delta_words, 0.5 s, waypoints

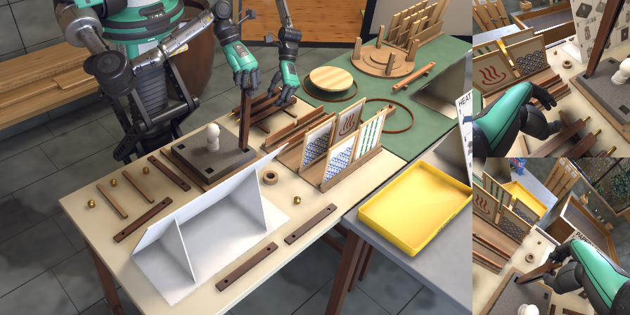R 31 700 1070, -3 100 0, 65 2 -76, 16, tips 15 35 123, 23 66 125, 3 67 123, -10 40 67, -21 39 59. L 132 862 1246, -47 87 -13, -48 -13 87, 27, tips 15 -26 124, 23 -68 126, 6 -68 125, -10 -40 66, -22 -39 59. Base. Camera 980, 0 67 74, 100 -1 0

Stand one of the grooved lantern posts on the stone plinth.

R down 3 near 1 tipaway 0 close 15t500514495i500494498m500494498r500500500l500500500 L left 1 down 47 away 51 tipaway 11 ccw 10 tipright 27 open 1t500500500i500500500m499500500r500500501l500501500
